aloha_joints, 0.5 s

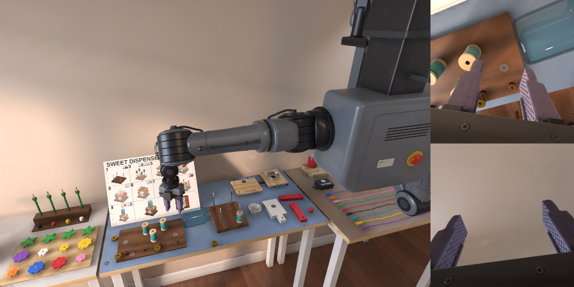R joints -10 6 1 138 -2 -20 -23, 513 -245 472, 95 6 30, 10 87 -49, 94. L joints 74 92 -101 92 -62 -1 -117, 306 614 120, 0 0 -100, -46 -89 0, 47. Torso joints 507. Base. Camera -555 608 845, 88 -19 -44, -22 -98 -2
[1.287, 1.606, -1.770, 1.614, -1.091, -0.010, -2.050, 0.50, -0.175, 0.102, 0.019, 2.410, -0.035, -0.350, -0.407, 1.00, 0.507, 0.000, 0.000, 0.000]

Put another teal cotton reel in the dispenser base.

[1.228, 1.520, -1.785, 1.357, -1.021, 0.089, -2.188, 0.51, -0.175, 0.101, 0.018, 2.410, -0.035, -0.349, -0.408, 1.00, 0.507, 0.000, 0.000, 0.000]
